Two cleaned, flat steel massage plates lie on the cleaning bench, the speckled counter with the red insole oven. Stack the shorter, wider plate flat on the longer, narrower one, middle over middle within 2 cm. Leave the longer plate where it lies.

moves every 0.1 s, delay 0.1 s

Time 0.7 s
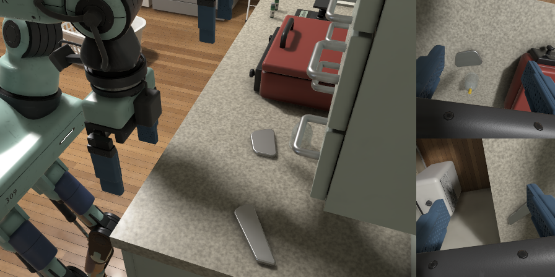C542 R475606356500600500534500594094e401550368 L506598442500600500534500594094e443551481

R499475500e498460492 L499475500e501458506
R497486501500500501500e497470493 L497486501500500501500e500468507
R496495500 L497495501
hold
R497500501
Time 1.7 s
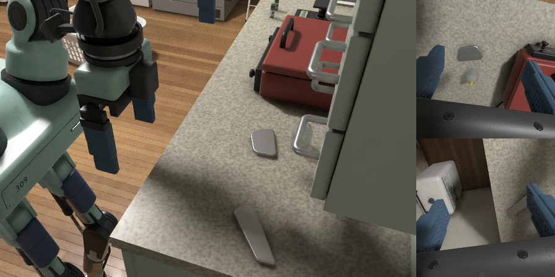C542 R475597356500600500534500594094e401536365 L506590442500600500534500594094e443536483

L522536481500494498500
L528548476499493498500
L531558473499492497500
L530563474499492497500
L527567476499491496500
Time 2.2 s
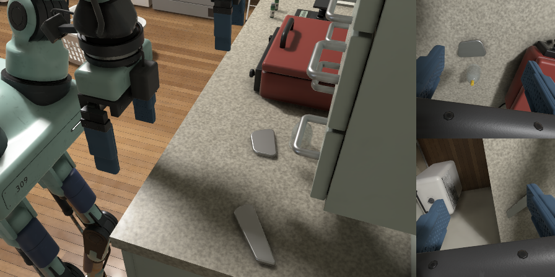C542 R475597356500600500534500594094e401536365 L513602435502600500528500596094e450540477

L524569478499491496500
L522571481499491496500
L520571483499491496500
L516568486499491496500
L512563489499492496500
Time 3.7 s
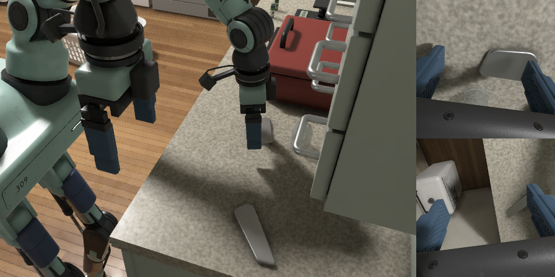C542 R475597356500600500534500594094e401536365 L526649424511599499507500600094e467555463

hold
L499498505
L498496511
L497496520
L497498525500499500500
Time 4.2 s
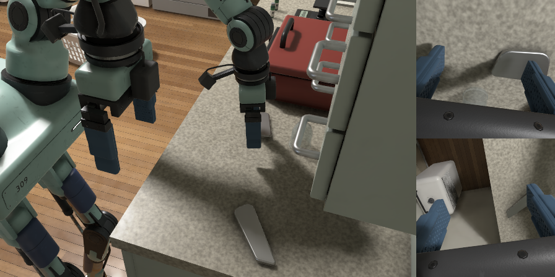C542 R475597356500600500534500594094e401536365 L526649425510599499507500600094e467554463

L497501525
L497502521
L498502515
hold
hold
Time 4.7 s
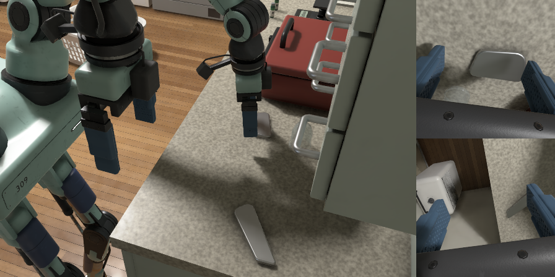C542 R475597356500600500534500594094e401536365 L525649433511599500506500600094e465552468

hold
hold
L504501506500499500500
L507504511
L509510514500498500500
L508515513
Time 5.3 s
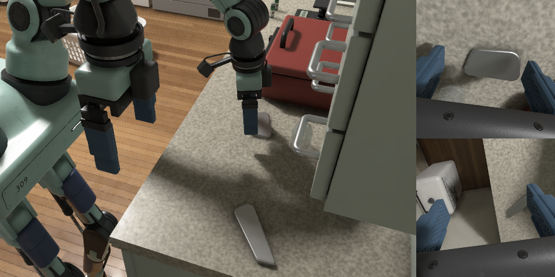C542 R475597356500600500534500594094e401536365 L526649435511599500505500600094e465552469

L505519509500498500500
L503518505500498500500
L501516502
L500513501
hold
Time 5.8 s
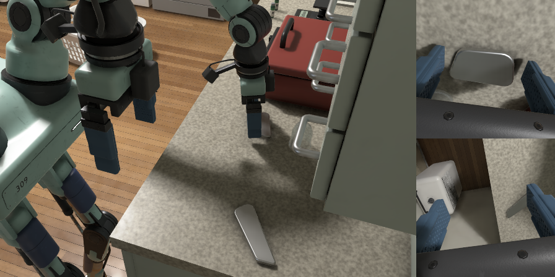C542 R475597356500600500534500594094e401536365 L528655438510599500503500600094e468555469

hold
hold
L500501500500500500460
L500501500500500500460
L500500500500500500460
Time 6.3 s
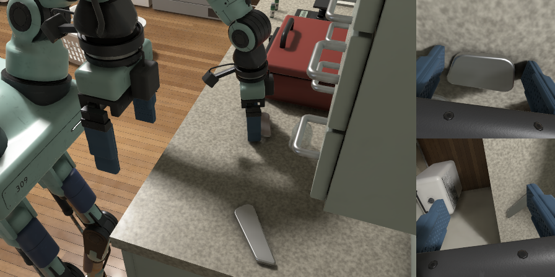C542 R475597356500600500534500594094e401536365 L528657439510599500502500600089e469555469

L500500500500500500490
L500499500500500500490
L500494500500500500490
L500486498
L500477494
L500471491
L499476492
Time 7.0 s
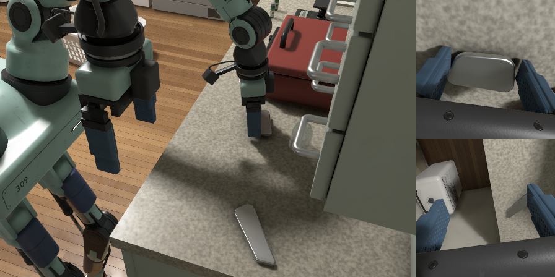C542 R475597356500600500534500594094e401536365 L528654438510599500502500600080e468554469

hold
hold
L500497499
hold
hold
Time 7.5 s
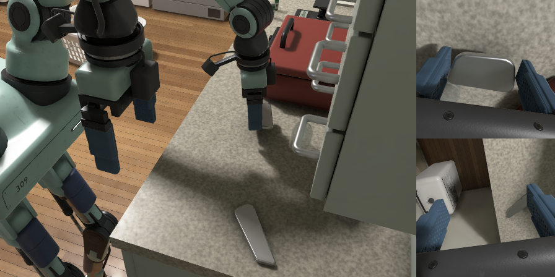C542 R475597356500600500534500594094e401536365 L528648436510599500502500600080e466552469

L498498487500502500500
L497497473500503500500
L495496455500505500500
L493496442500507500500
L492496435500508500500
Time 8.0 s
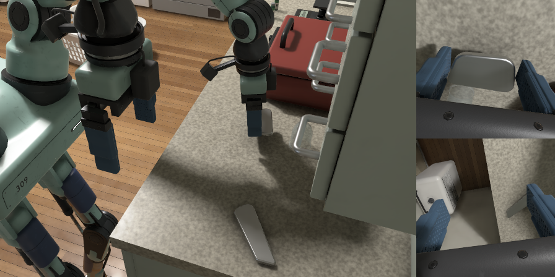C542 R475597356500600500534500594094e401536365 L527648428510599500506500600080e466553466

L492497431500509499500
L492497430500509499500
L491498429499509499500
L491499430500508500500
L491500430499508500500
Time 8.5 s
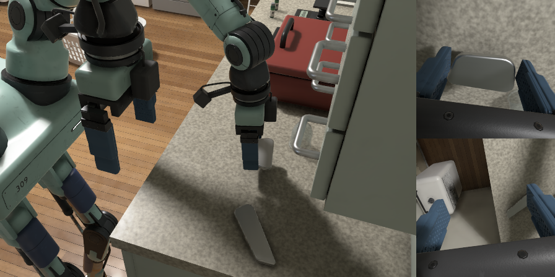C542 R475597356500600500534500594094e401536365 L524647402510599498517500599080e467559452

L491502430500509500500
L491504430499509500500
L491507433500509499500
L492511438499509499500
L493516450500508499500
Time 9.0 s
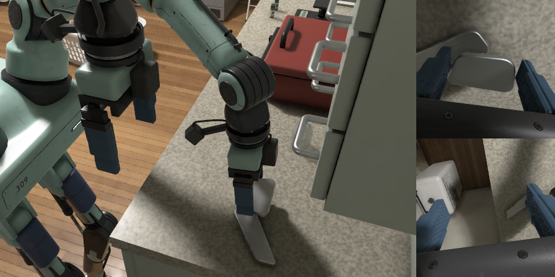C542 R475597356500600500534500594094e401536365 L521648376510599497528500596080e467571435

L495519464500508500500
L497517478
L499513489499504500500
L500507495
hold
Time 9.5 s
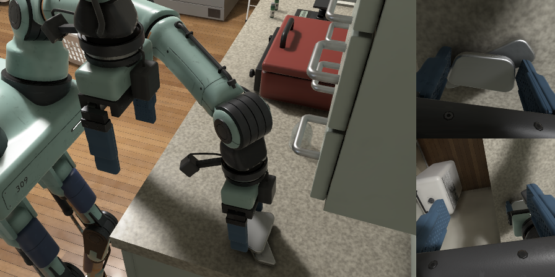C542 R475597356500600500534500594094e401536365 L519654364510599496536500593080e466585424

hold
hold
L500500500500500500514
hold
hold
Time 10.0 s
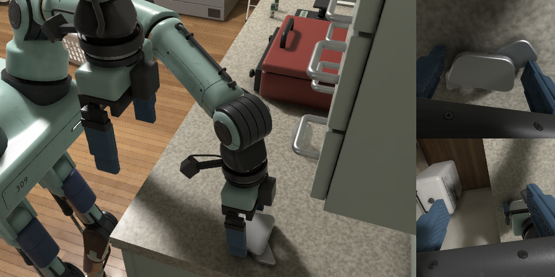C542 R475597356500600500534500594094e401536365 L519655364510599496536500593094e466585424

hold
L500499500
L499492502
L498482505
L494469512
L491460520
L487457529
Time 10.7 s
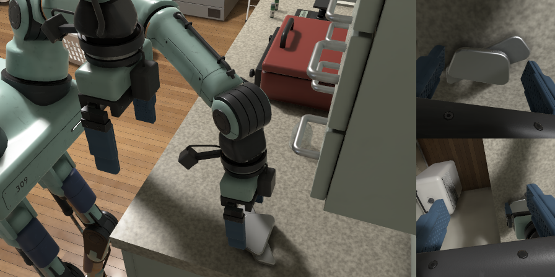C542 R475597356500600500534500594094e401536365 L518649366510599496536500593094e466582425

L484458536
L483463539
L483469538
L487480528
L492489517
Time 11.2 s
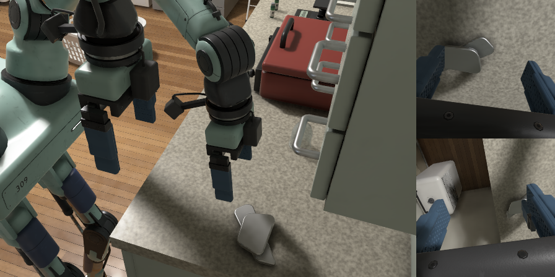C542 R475597356500600500534500594094e401536365 L513635379510599496536500593094e462561438

hold
hold
hold
hold
hold
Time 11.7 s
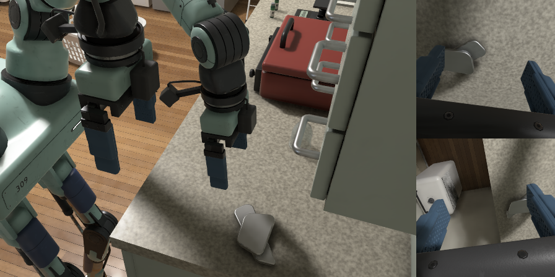C542 R475597356500600500534500594094e401536365 L511633382510599496536500593094e461557442

hold
hold
hold
hold
hold
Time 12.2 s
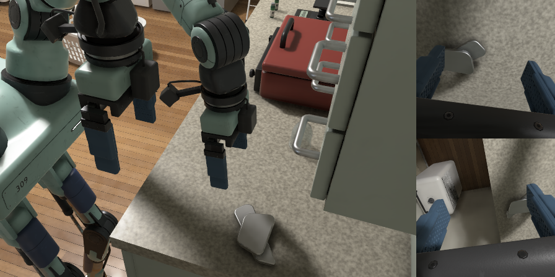C542 R475597356500600500534500594094e401536365 L511633382510599496536500593094e461557442

done
